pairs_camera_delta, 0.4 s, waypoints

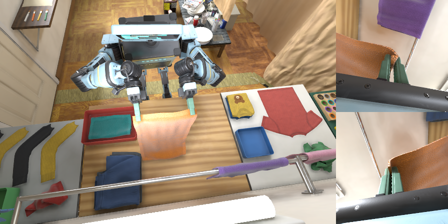R -123 27 666, 16 98 -8, -8 10 99, 3. L 105 2 700, 15 98 -8, 8 -9 -99, 9. Base. Camera 1835, 2 -43 -90

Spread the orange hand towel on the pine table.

R: position x=-10 y=-35 z=+49 rotation rx=+9.1 ry=-1.4 rz=+0.8 grip=-3 | L: position x=-10 y=-34 z=+47 rotation rx=+9.3 ry=-1.4 rz=+0.8 grip=-4 | base forward=+0 left=+0 turn_left=+0.0
